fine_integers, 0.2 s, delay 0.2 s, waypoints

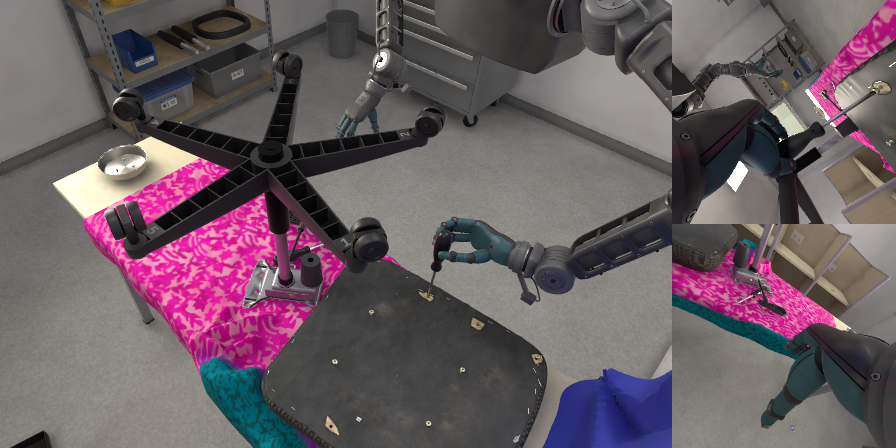R 162 -282 136, 0 0 -100, 100 0 0, 96, tips 15 -12 123, 21 106 124, 4 106 125, -13 107 122. L 357 234 247, 87 -49 -1, 49 87 7, 25, tips 15 -26 124, 21 -65 125, 4 -65 125, -13 -64 121. Base. Camera 940 666 1023, -41 -57 -71, -81 59 0
16155,-28160,13614,22225,22154,8,9600,1497,-1212,12304,2109,10571,12421,396,10637,12530,-1253,10674,12161,35732,23406,24716,4573,15231,-3441,2454,1503,-2565,12432,2132,-6511,12537,397,-6527,12513,-1266,-6417,12147,0,0,0

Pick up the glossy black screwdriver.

16156,-28198,13622,22210,22229,-17,9600,1492,-1200,12307,2113,10562,12425,393,10631,12533,-1256,10666,12164,35706,23382,24572,2220,15655,-1103,961,1313,-5368,11432,2057,-4917,12029,463,-5670,12209,-1262,-5952,12015,-4,53,1
